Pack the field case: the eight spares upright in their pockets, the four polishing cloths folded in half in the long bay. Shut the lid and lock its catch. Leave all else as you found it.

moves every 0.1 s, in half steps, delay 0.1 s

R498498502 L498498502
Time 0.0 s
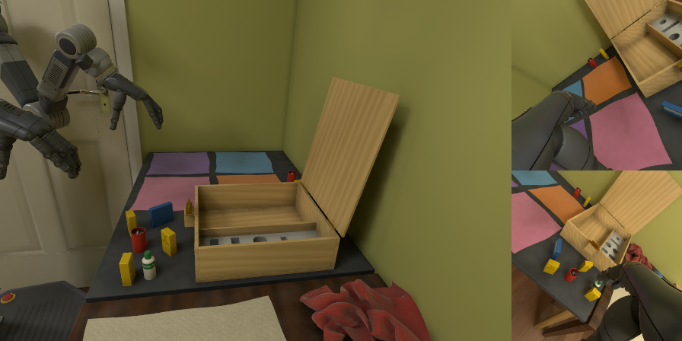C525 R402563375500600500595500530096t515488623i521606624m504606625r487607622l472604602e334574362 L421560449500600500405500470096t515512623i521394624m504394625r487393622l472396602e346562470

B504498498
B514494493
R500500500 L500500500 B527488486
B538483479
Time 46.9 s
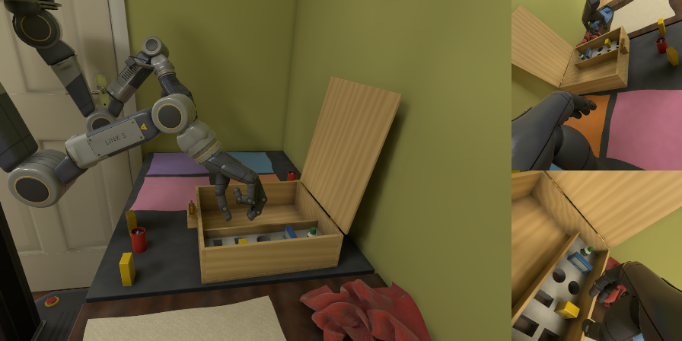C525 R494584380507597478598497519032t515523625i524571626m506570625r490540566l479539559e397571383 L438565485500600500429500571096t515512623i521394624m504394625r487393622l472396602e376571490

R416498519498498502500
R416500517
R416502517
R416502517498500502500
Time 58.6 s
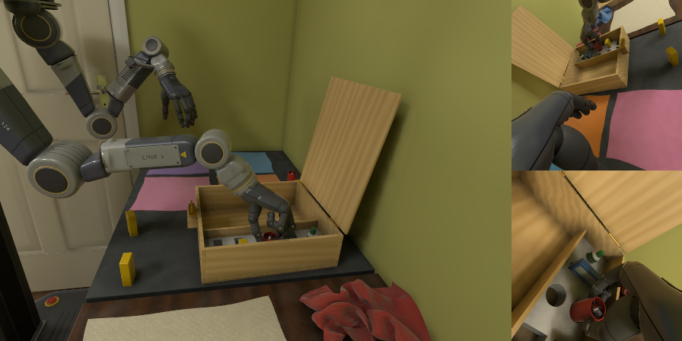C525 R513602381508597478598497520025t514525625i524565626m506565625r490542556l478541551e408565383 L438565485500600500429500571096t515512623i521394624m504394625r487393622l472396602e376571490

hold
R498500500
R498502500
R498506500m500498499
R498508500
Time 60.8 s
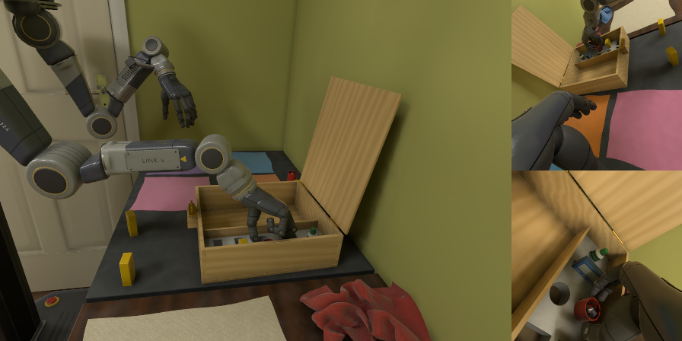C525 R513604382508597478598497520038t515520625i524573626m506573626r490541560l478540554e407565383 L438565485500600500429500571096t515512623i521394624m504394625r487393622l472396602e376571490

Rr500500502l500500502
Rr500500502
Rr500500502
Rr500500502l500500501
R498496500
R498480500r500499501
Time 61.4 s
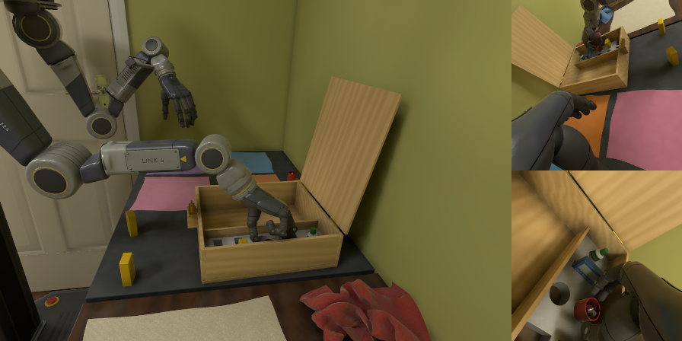C525 R513604382508597478598497520038t515520625i524574626m506573626r490541566l478540559e407565383 L438565485500600500429500571096t515512623i521394624m504394625r487393622l472396602e376571490

R498458500
R498436500l501499501
R496420499
R479420497
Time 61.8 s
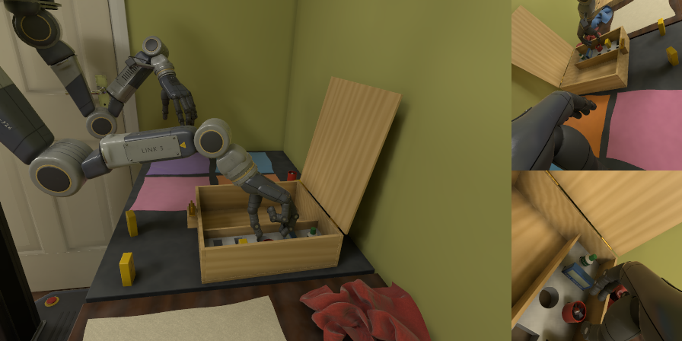C525 R513594382508597478598497520038t515520625i524574626m506573626r490540566l479539559e408564383 L438565485500600500429500571096t515512623i521394624m504394625r487393622l472396602e376571490

R459432493498500502500
R436460488498502502500
R421486485
R412498483498504502500
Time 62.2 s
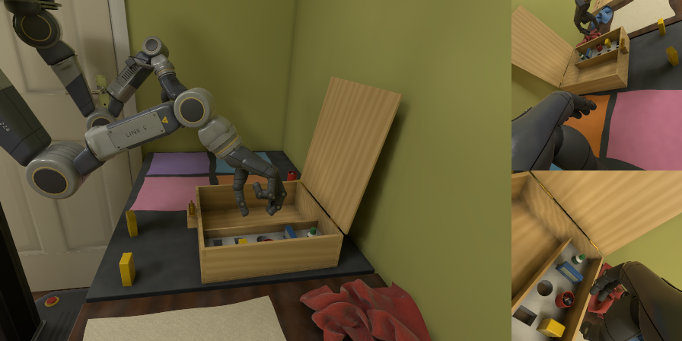C525 R503582380507597477598497520038t515520625i524574626m506573626r490540566l479539560e406566383 L438565485500600500429500571096t515512623i521394624m504394625r487393622l472396602e376571490

R412500483
R413502485
R413502485500502502500
R412500483498504502500
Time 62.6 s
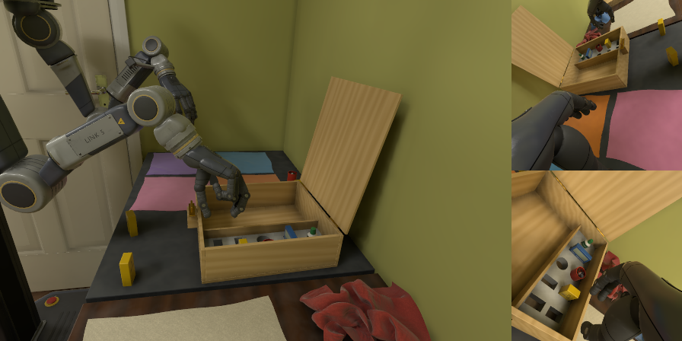C525 R484582376506597477598498518038t515520625i524574626m506573626r490540566l479539560e392573381 L438565485500600500429500571096t515512623i521394624m504394625r487393622l472396602e376571490

R412500483498504502500
R412500483498504502500
R412500483
R413500485500502502500
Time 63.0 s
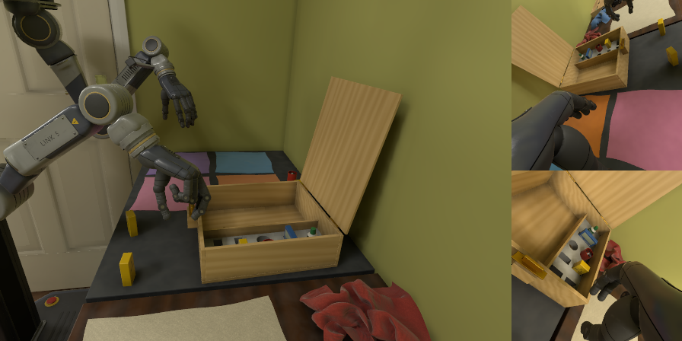C525 R465582373505597475599499515038t515520625i524574626m506573626r490540566l479539560e377577377 L438565485500600500429500571096t515512623i521394624m504394625r487393622l472396602e376571490

R413502485498504502500
R414506482
R419514485498502500500
R440540489500502500500
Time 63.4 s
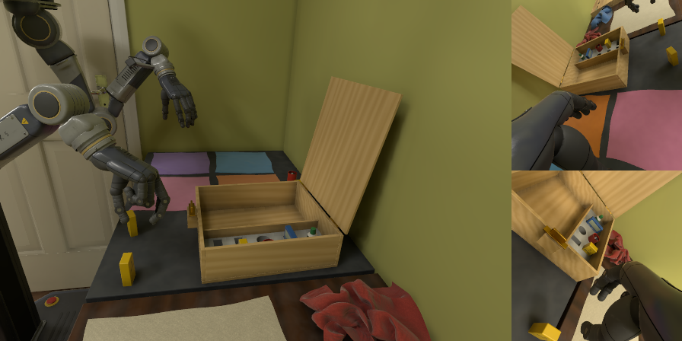C525 R446583369504597474599499513038t515520625i524574626m506573626r490540566l479539560e358577372 L438565485500600500429500571096t515512623i521394624m504394625r487393622l472396602e376571490

R466564493
R485564497
R496548499
R500524500
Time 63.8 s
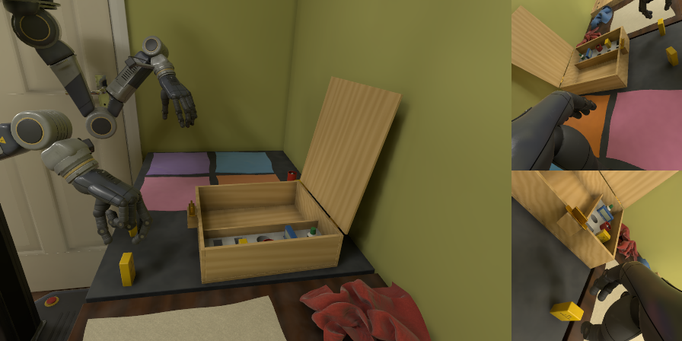C525 R439595368504597475599500513038t515520625i524574626m506573626r490540566l479539560e341572368 L438565485500600500429500571096t515512623i521394624m504394625r487393622l472396602e376571490

hold
R498500500
hold
Rt500504500i500496500m500496500
R498506498t500505499i500496499m500497499r500500499l500500499e502500491
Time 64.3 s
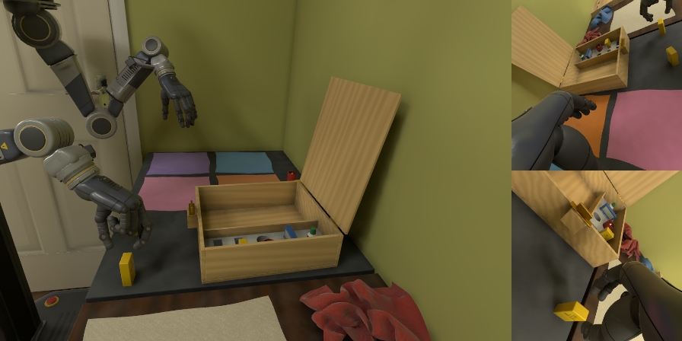C525 R439597368504597475599500513038t515520625i524574626m506573626r490540566l479539560e339571367 L438565485500600500429500571096t515512623i521394624m504394625r487393622l472396602e376571490

R500514498t500504500m500497500l500501500e500498492
R500520500t500504499i500497499m500498499
R498526498498502500500t500499500i500501500m500501500
R498530498t500499500i500500501m501500500
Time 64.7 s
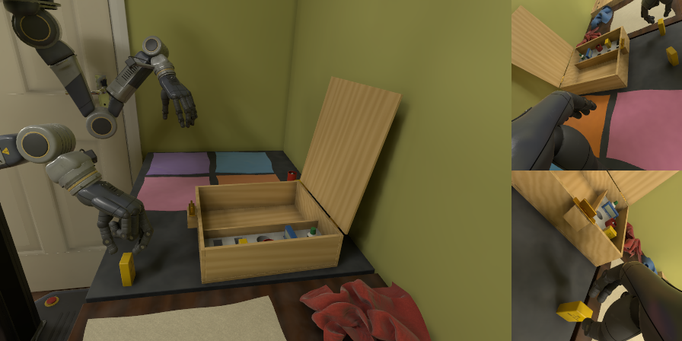C525 R440600368503597474599500513028t515525624i524569625m506569625r490540566l479540560e338571366 L438565485500600500429500571096t515512623i521394624m504394625r487393622l472396602e376571490

R500530500500500500500m500500501r500500501l500499500
R498524500i500499500
R498516498
R498508498
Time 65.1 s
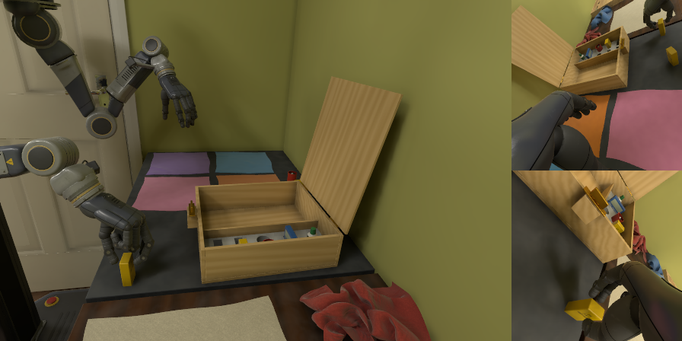C525 R440606368503597474599500512030t515524624i524569626m506569626r490540566l479539560e337570365 L438565485500600500429500571096t515512623i521394624m504394625r487393622l472396602e376571490

hold
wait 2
R500498500t500505500i500495500m500494499
hold
Ri500495500m500494500
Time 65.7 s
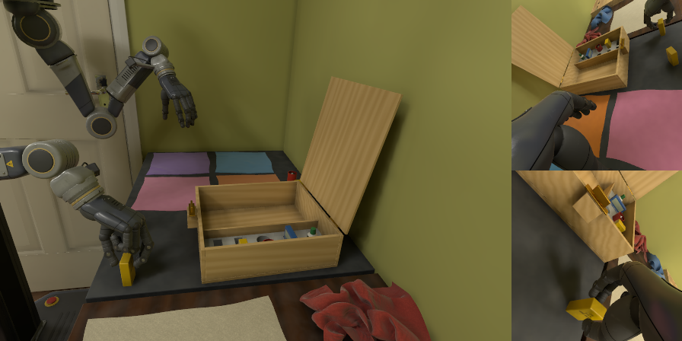C525 R440607368503597474599500512028t515525624i524568625m506568626r490540566l479539560e337570365 L438565485500600500429500571096t515512623i521394624m504394625r487393622l472396602e376571490

Rt500504500i500495500m500495500
Rt500504500i500495500m500496500
Ri500495500m500495500
Rt500499500m500499500
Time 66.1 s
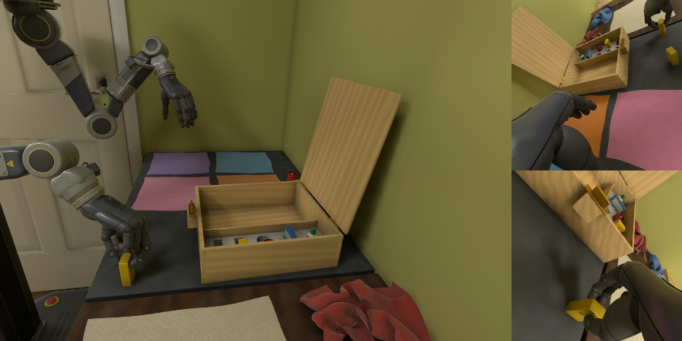C525 R440607368503597474599500512016t515530624i524561625m506561625r490540566l479539560e337570365 L438565485500600500429500571096t515512623i521394624m504394625r487393622l472396602e376571490

Rt500505499m500498499r500500499
Rt501512497i499496499m500496498r500500497l501500498
Rt502516495i499495498m500494497
Rr500500497l501501497
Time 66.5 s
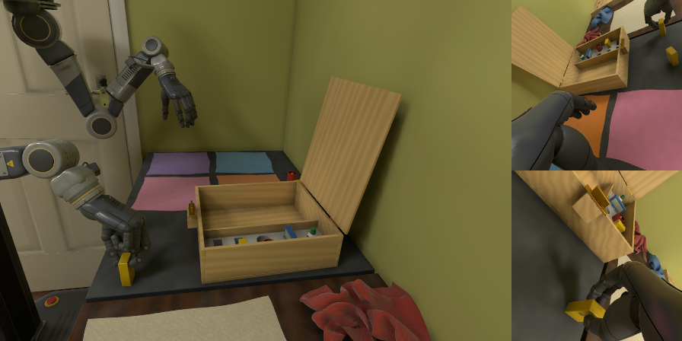C525 R440607368503597474599500512014t515530624i524560626m506560625r490540565l479539559e337570365 L438565485500600500429500571096t515512623i521394624m504394625r487393622l472396602e376571490

Rt501515496i499492497m499492497r500500497l501500497
Rr500500497
Rr500500497l500500498
Rr500500497l500500498
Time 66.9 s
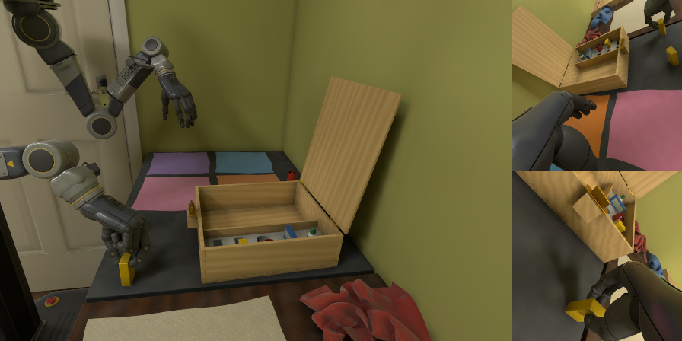C525 R440607368503597474599500512013t515532624i524560625m506560625r491540562l480539556e337570365 L438565485500600500429500571096t515512623i521394624m504394625r487393622l472396602e376571490

R498490500
R498472500m500493497r500501497l500501498
R498450498500498500500
R498428498
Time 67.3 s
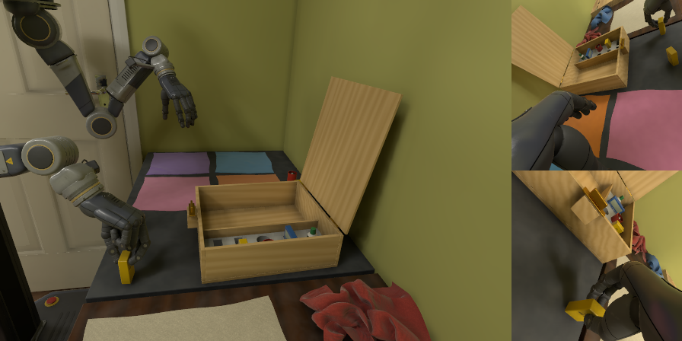C525 R440604368503597474599500512013t515531624i524560625m506560625r491540559l479539554e337571366 L438565485500600500429500571096t515512623i521394624m504394625r487393622l472396602e376571490

R500416500r499501499l500501499
R500414500500498500500
R513422503
R537438508500498500500r500501499l500501499
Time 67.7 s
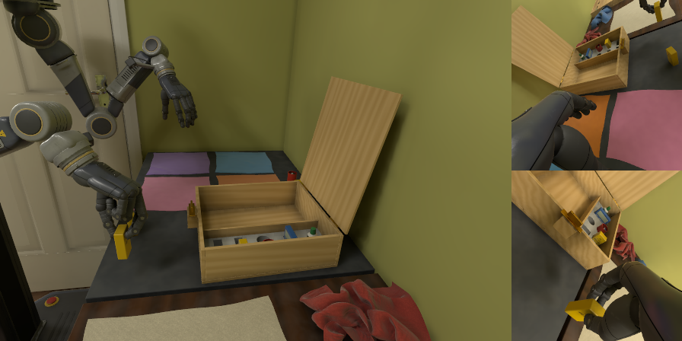C525 R440587368504597474599500514013t515531624i524560625m506560625r490541557l479541552e345574368 L438565485500600500429500571096t515512623i521394624m504394625r487393622l472396602e376571490

R560460511500496500500
R574482512
R581496515500498500500r500502499
R582500517500496500500
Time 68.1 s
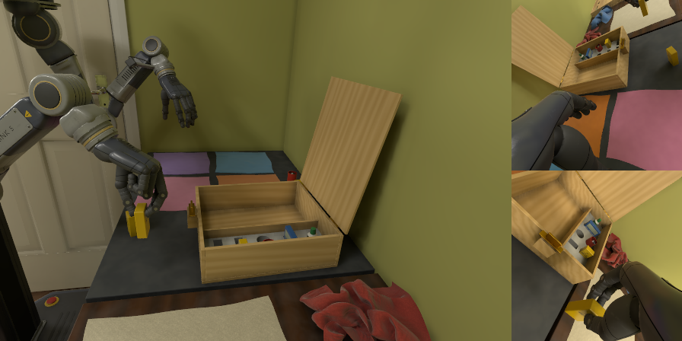C525 R452578370504597474599500516013t515531624i524560625m506560625r490542556l478542551e366577375 L438565485500600500429500571096t515512623i521394624m504394625r487393622l472396602e376571490

R579498515500496500500
R579498515
R581500515500496498500
R581502515
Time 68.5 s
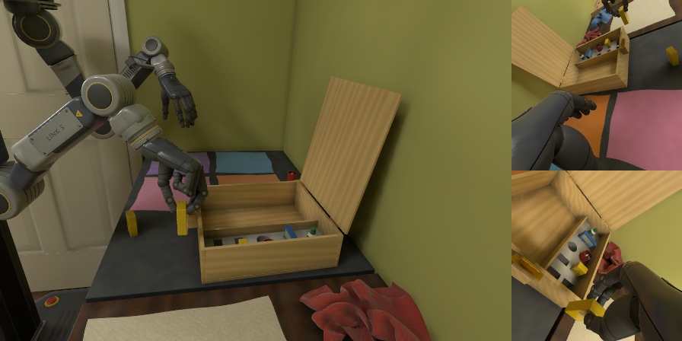C525 R470578374504597474598501518013t515531624i524560625m506560625r490543556l478542551e383575379 L438565485500600500429500571096t515512623i521394624m504394625r487393622l472396602e376571490

R566520512502496498500
R545550508
R522562505
R504554501
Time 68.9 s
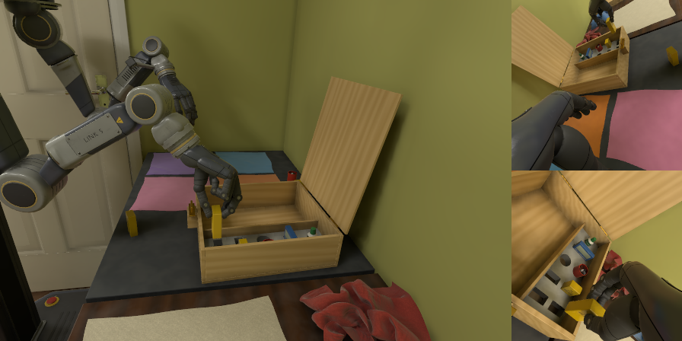C525 R485584376505597475598501521013t515531624i524560625m506560625r490543556l478542551e392573381 L438565485500600500429500571096t515512623i521394624m504394625r487393622l472396602e376571490

R498536500
hold
hold
hold
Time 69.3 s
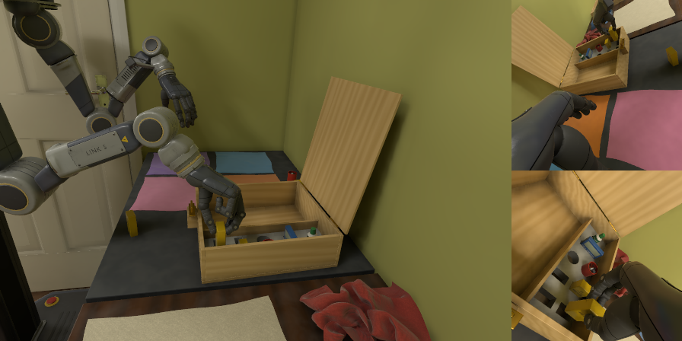C525 R486592377505597475598500521013t515531624i524560625m506560625r490543556l478542551e389574380 L438565485500600500429500571096t515512623i521394624m504394625r487393622l472396602e376571490

R498504500
R498512500498500500500
R498518500
R498522500498500498500
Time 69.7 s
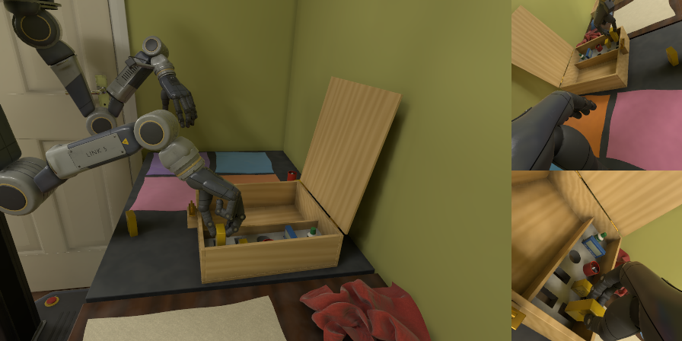C525 R486594377505596474598501521013t515531624i524560625m506560625r490543556l478542551e388574380 L438565485500600500429500571096t515512623i521394624m504394625r487393622l472396602e376571490

R498520500498500498500
R498514500
hold
hold
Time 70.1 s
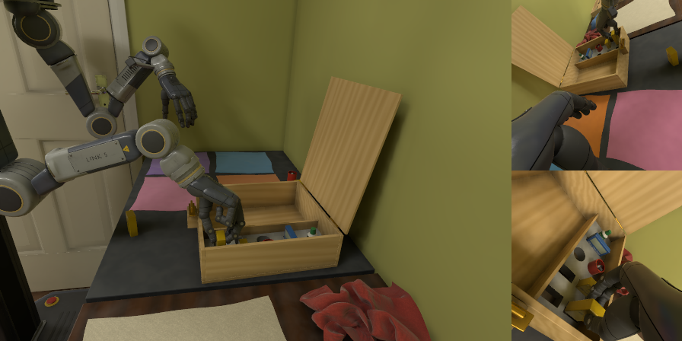C525 R486598377505596473598500521013t515531624i524560625m506560625r490543556l478542551e386575380 L438565485500600500429500571096t515512623i521394624m504394625r487393622l472396602e376571490

hold
R500500498
R499502496
R498504498
R498506498
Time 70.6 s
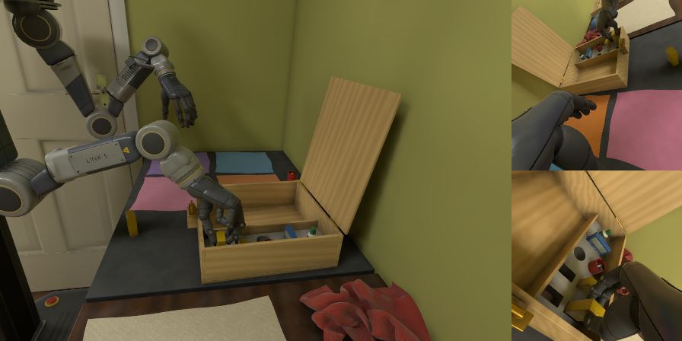C525 R487598376506596473598500521013t515531624i524560625m506560625r490543556l478542551e386575380 L438565485500600500429500571096t515512623i521394624m504394625r487393622l472396602e376571490

R498504500
R498502500
hold
R498500498
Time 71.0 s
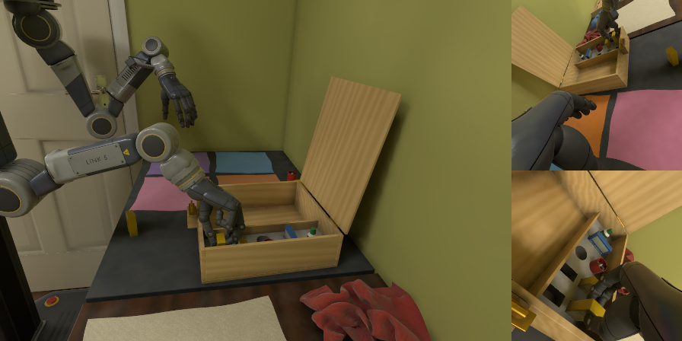C525 R486599377505596473598500521013t515531624i524560625m506560625r490543556l478542551e386575380 L438565485500600500429500571096t515512623i521394624m504394625r487393622l472396602e376571490

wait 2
R498500500
R498502500
R498504500
hold
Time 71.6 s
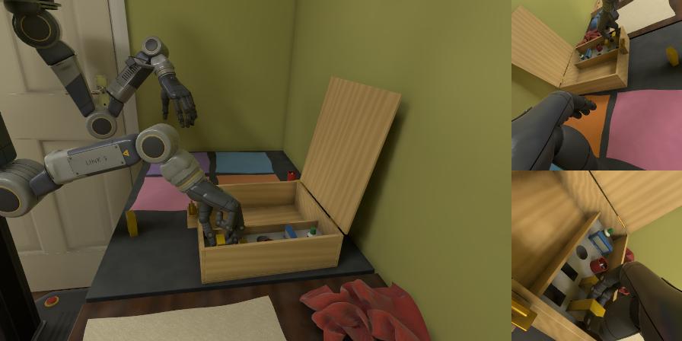C525 R486600376505596473598500521013t515531624i524560625m506560625r490543556l478542551e386575380 L438565485500600500429500571096t515512623i521394624m504394625r487393622l472396602e376571490

R498500500
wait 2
Rt501508498i499496499m500496499
Rt499500500i500499500m500499500
Rt500498500i500502500m500502500
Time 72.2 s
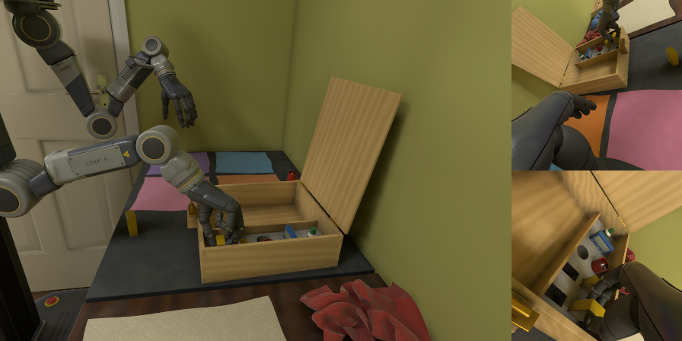C525 R486600377506596473598500521013t515531625i524560625m506560626r490543556l478542551e385575380 L438565485500600500429500571096t515512623i521394624m504394625r487393622l472396602e376571490

Rt500497500i500503500m500503500
Rt500497500i500504500m500504500
Rm500503500
Rt500499500i500503500m500503500r500498504l501498502
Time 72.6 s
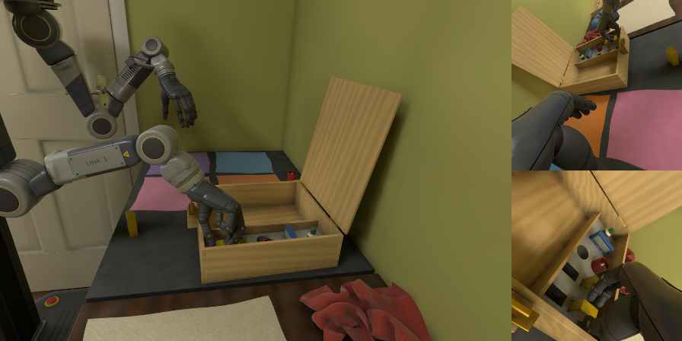C525 R486600377506596473598500521019t515528625i524563626m506563626r490543556l478542551e385575380 L438565485500600500429500571096t515512623i521394624m504394625r487393622l472396602e376571490

Rt500501500l501497503
Rr500499503
Rr500500502l500499502
Rr500500502l500501504
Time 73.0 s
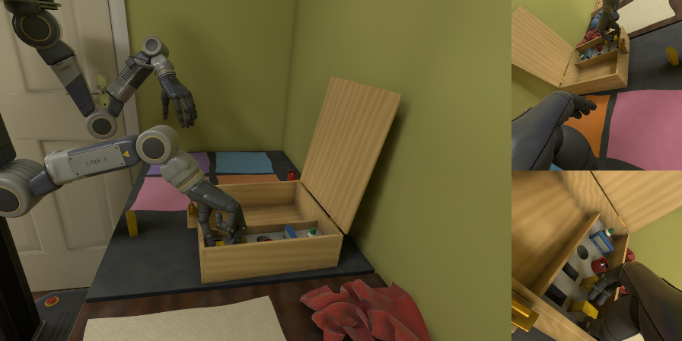C525 R486600377506596473598500521022t515528625i524566626m506566626r490542559l479539554e385575380 L438565485500600500429500571096t515512623i521394624m504394625r487393622l472396602e376571490

Rl500500504
Rr500500502
Rr500500502l500500502
Rl500500502
R498490498r500500502
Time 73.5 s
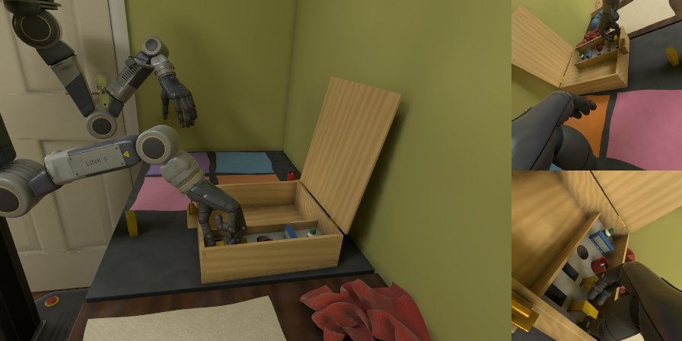C525 R486600377506596473598500521022t515528625i524566626m506566626r490541562l478539558e385575380 L438565485500600500429500571096t515512623i521394624m504394625r487393622l472396602e376571490

R498472498r500500502
R498448500
R498426502r500499501
R483424508500498502500r500499501
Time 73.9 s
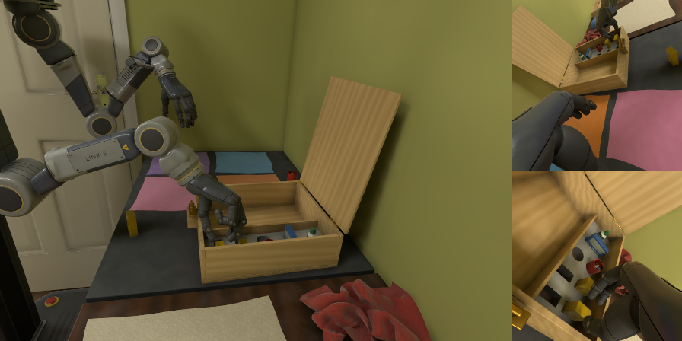C525 R486595377506596473598500521022t515528625i524566626m506566626r490541564l478539560e387574380 L438565485500600500429500571096t515512623i521394624m504394625r487393622l472396602e376571490

R461438519505494503500
R441462529507490503500r500499501
R426484535509488504500
R420498536511488504500
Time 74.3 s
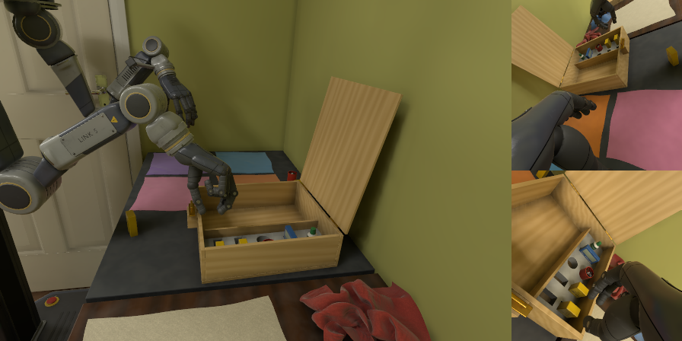C525 R479581381506597476597501525022t515528625i524566626m506566626r490540565l478539560e388574381 L438565485500600500429500571096t515512623i521394624m504394625r487393622l472396602e376571490

R422500538511488504500
R422500538510486506500
R422500538510486506500
R422502538509488504500
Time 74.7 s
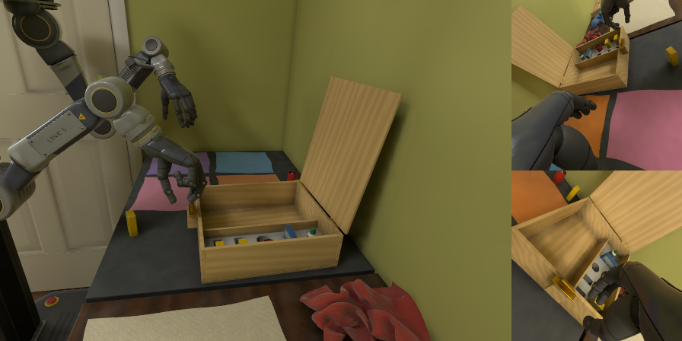C525 R462581389505599484594501535022t515528625i524566626m506566626r490540566l478539560e376577378 L438565485500600500429500571096t515512623i521394624m504394625r487393622l472396602e376571490

R422502538511488504500
R420500538511486506500
R422500538510486506500
R424504537509488504500
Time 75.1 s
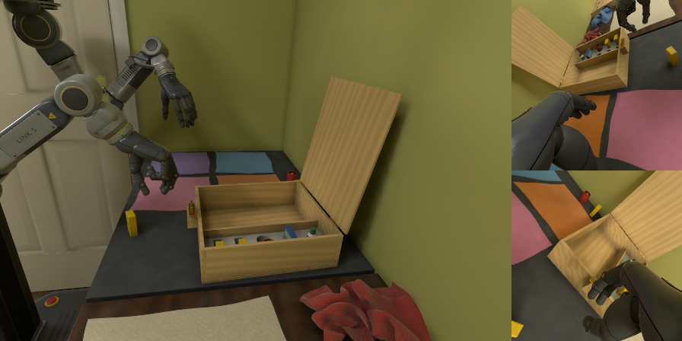C525 R445581398503600492590501544022t515528625i524566626m506566626r490540566l478539560e363577372 L438565485500600500429500571096t515512623i521394624m504394625r487393622l472396602e376571490

R424508537511486504500
R435526531509488504500
R459556519505494503500
R479568509502498502500
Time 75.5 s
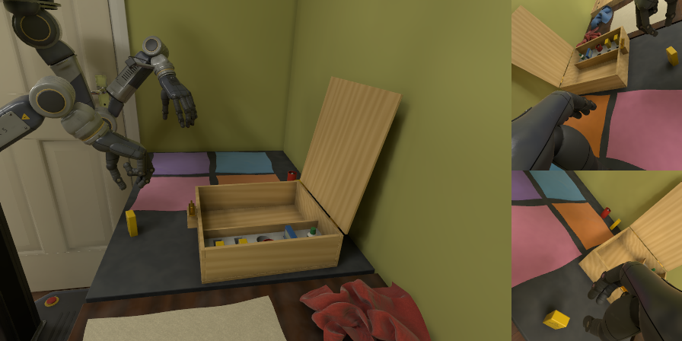C525 R429584406501600499585500552022t515528625i524566626m506566626r490540566l478539560e349574365 L438565485500600500429500571096t515512623i521394624m504394625r487393622l472396602e376571490

R492556502e468484474
R498536500
hold
R498502498
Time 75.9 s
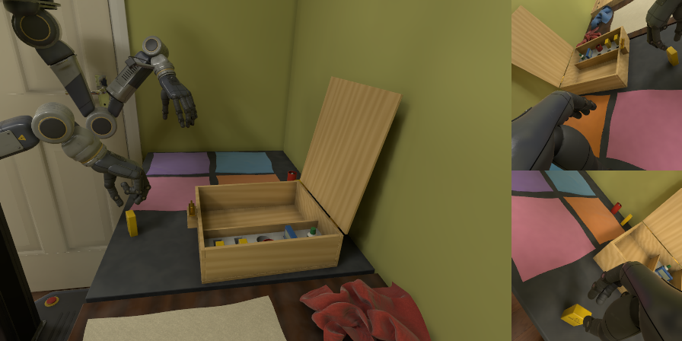C525 R427596408500600500585500553022t515528625i524566626m506566626r490540566l478539560e341571359 L438565485500600500429500571096t515512623i521394624m504394625r487393622l472396602e376571490

hold
hold
R500504500t500496500i500504500m500504500
R500508500
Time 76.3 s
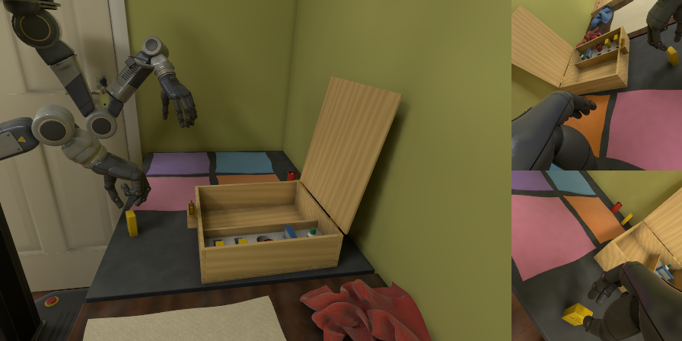C525 R426597408500600500585500553022t515528625i524566626m506566626r490540566l478539560e340571359 L438565485500600500429500571096t515512623i521394624m504394625r487393622l472396602e376571490

R500512498
R498514498
R498518498
R498518500
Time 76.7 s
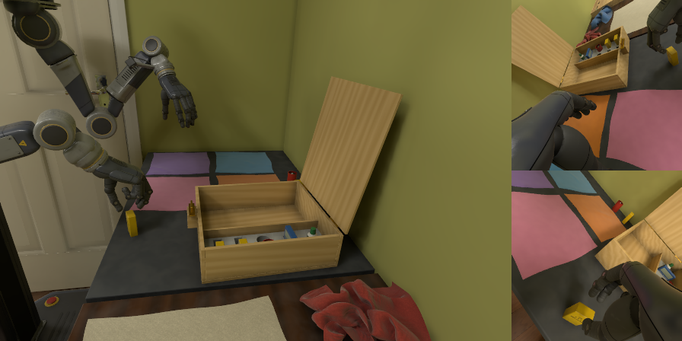C525 R427599407500600500585500553030t515524625i524570626m506570626r490540566l478539560e339570359 L438565485500600500429500571096t515512623i521394624m504394625r487393622l472396602e376571490

R498518500
R498518498
R498516498
R500516498
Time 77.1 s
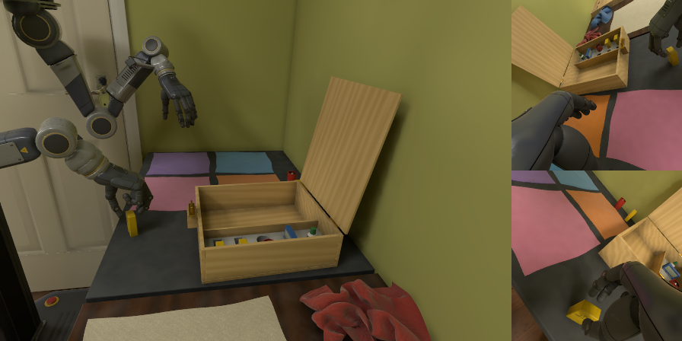C525 R426604407500600500585500553030t515524625i524570626m506570626r490540566l478539560e338570358 L438565485500600500429500571096t515512623i521394624m504394625r487393622l472396602e376571490

R500514500
R500508500
R498504500
hold
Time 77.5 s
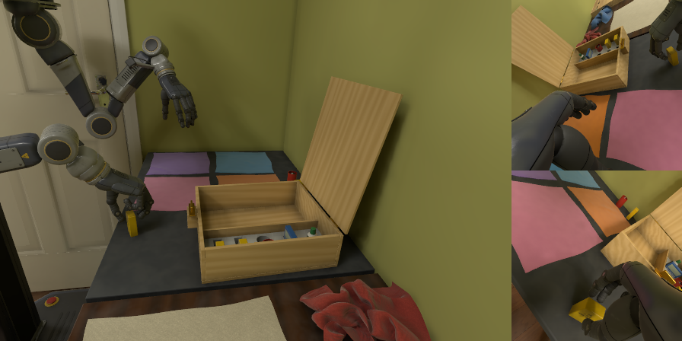C525 R427606407500600500585500553030t515524625i524570626m506570626r490540566l478539560e338569358 L438565485500600500429500571096t515512623i521394624m504394625r487393622l472396602e376571490

hold
hold
Rt500507500i499494500m500494500
hold
Rt500507500i500494500m500494500
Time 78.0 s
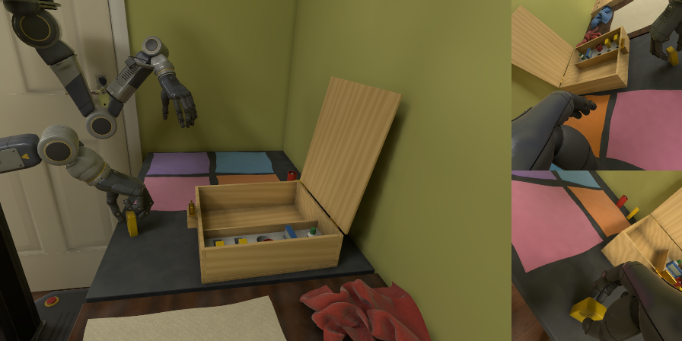C525 R427607408500600500585500553025t515527625i524567626m506567626r490540566l478539560e338569357 L438565485500600500429500571096t515512623i521394624m504394625r487393622l472396602e376571490

Rt500506499i500494499m500493499
Rt500505500i500494500m500494500
Rt500501500i500494500m500498500
Rt500506498i500498499m500498498
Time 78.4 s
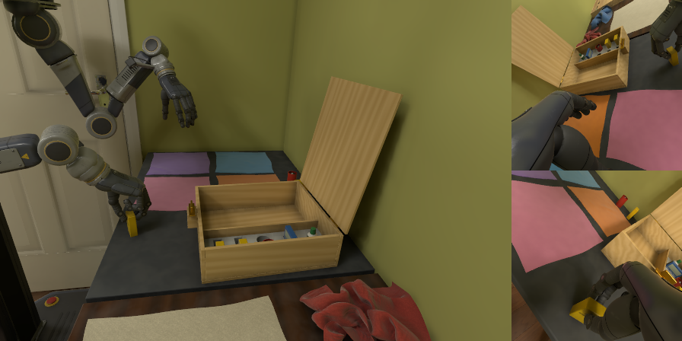C525 R427607408500600500585500553015t515531625i524561626m506561626r490540566l478539560e338569357 L438565485500600500429500571096t515512623i521394624m504394625r487393622l472396602e376571490

Rt501512496i499497498m500496497r500500498l501501498
Rt502517494i499495497m500493496r500500497
Rl501501497
Ri499493498r500500497
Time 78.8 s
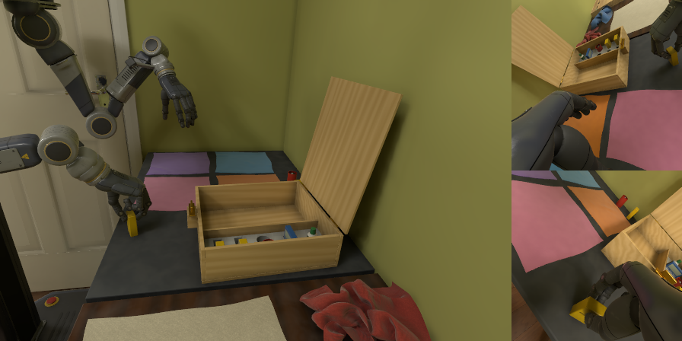C525 R427607408500600500585500553013t515533624i524562625m507561625r490540564l479540558e338569357 L438565485500600500429500571096t515512623i521394624m504394625r487393622l472396602e376571490

Rt501514496r500500497l500500498
Rl500500498
Rr500500497l500500498
hold
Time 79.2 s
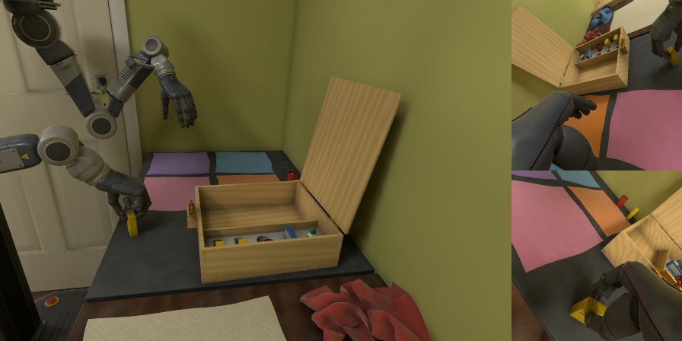C525 R427607408500600500585500553013t515533624i524561625m507561625r491540561l479540555e338569357 L438565485500600500429500571096t515512623i521394624m504394625r487393622l472396602e376571490

R498488498r500500497l500501498
R498470498500502500500
R500448500500504500500
R500426500500506500500r499501499l500501498
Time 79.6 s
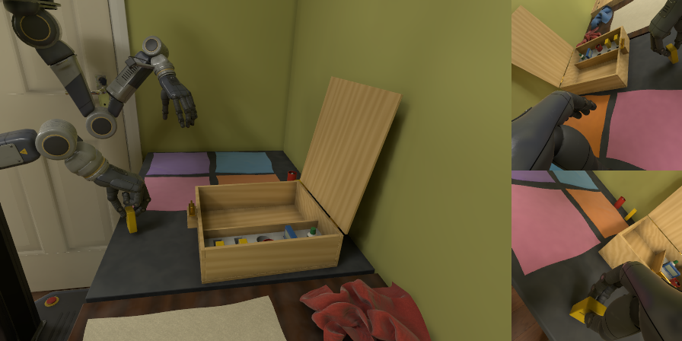C525 R426603407500600500585500552013t515533624i524561625m507561625r491540558l479541553e338569358 L438565485500600500429500571096t515512623i521394624m504394625r487393622l472396602e376571490

R498414500500506500500
R498410500500506500500
R503414497500508500500r500502499
R517418492500508500500
